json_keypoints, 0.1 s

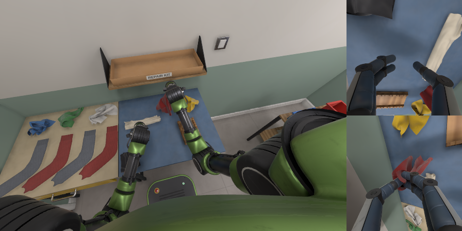R 658 -126 1020, 43 0 -90, -90 8 -43, 0, tips 0 -8 144, 12 2 146, -12 4 147. L 457 93 902, 14 0 -99, 98 16 14, 36, tips 0 27 145, 12 -26 147, -12 -26 147. Base. Camera 100 -16 1669, 51 -12 -85, -23 -97 0
{"right": {"points": [606.6, -125.4, 1128.0, 667.4, -126.5, 1024.1, 649.4, -124.9, 1015.4], "thumb": [0.0, -7.8, 144.3], "index": [11.5, 2.4, 145.8], "middle": [-11.5, 3.7, 146.6]}, "left": {"points": [440.0, 92.9, 1021.3, 484.1, 97.4, 906.3, 428.9, 88.1, 898.6], "thumb": [0.0, 27.5, 145.4], "index": [11.5, -26.1, 146.6], "middle": [-11.5, -26.1, 146.7]}, "base": [0.0, 0.0, 0.000]}

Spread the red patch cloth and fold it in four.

{"right": {"points": [593.0, -120.6, 1154.5, 657.4, -121.7, 1052.7, 639.8, -120.1, 1043.5], "thumb": [0.0, 18.1, 128.6], "index": [11.5, -17.9, 134.2], "middle": [-11.5, -17.9, 134.3]}, "left": {"points": [440.1, 92.6, 1021.3, 484.3, 97.4, 906.3, 429.0, 88.1, 898.6], "index": [11.5, -26.2, 146.6], "middle": [-11.5, -26.2, 146.7]}}
